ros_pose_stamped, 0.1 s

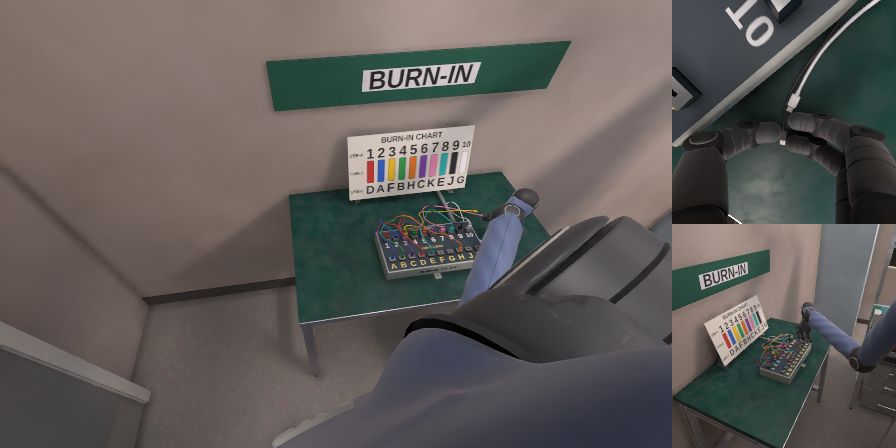R 328 -917 2, 1 -1 -100, 39 -92 1, 6, tips 0 -15 158, 15 14 159, -15 14 159. Base. Head -35 50. Camera 116 -53 954, 52 -36 -77, -57 -82 0
pose: {position: {x: 0.3280, y: -0.9169, z: 0.0021}, orientation: {x: 0.980, y: 0.201, z: 0.003, w: 0.006}}
gripper: {position: 0.0065}
thumb: {thumb_x: 0.0000, thumb_y: -0.0151, thumb_z: 0.1575}
index: {index_x: 0.0152, index_y: 0.0140, index_z: 0.1591}
middle: {middle_x: -0.0152, middle_y: 0.0137, middle_z: 0.1593}
base: {forward: 0.0000, left: 0.0000, turn_left: 0.000}
head: {pan: -0.610, tilt: 0.874}

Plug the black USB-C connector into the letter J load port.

pose: {position: {x: 0.3280, y: -0.9169, z: 0.0018}, orientation: {x: 0.980, y: 0.201, z: 0.003, w: 0.006}}
gripper: {position: 0.0036}
thumb: {thumb_x: 0.0000, thumb_y: -0.0131, thumb_z: 0.1576}
index: {index_x: 0.0152, index_y: 0.0138, index_z: 0.1592}
middle: {middle_x: -0.0152, middle_y: 0.0134, middle_z: 0.1593}
head: {pan: -0.607, tilt: 0.873}
